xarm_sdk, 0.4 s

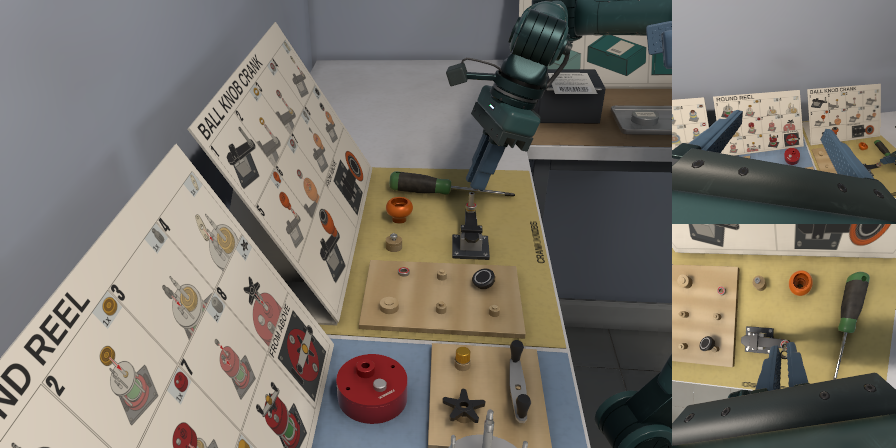R 431 -259 85, 34 -2 -94, -8 -100 0, 11. L 498 167 409, 85 -47 -24, -52 -82 -24, 110. Camera 800 538 546, -16 -84 -52, -97 22 -5
right.set_servo_cartesian([431.2, -258.8, 85.2, -179.9, -19.7, -4.5])
right.set_gripper_position(82)
left.set_servo_cartesian([497.6, 166.7, 409.2, -135.6, -70.2, -75.2])
left.set_gripper_position(850)

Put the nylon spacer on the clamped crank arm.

right.set_servo_cartesian([438.7, -259.6, 79.9, -179.5, -20.0, -4.7])
right.set_gripper_position(62)
left.set_servo_cartesian([497.7, 166.6, 409.2, -135.6, -70.2, -75.2])
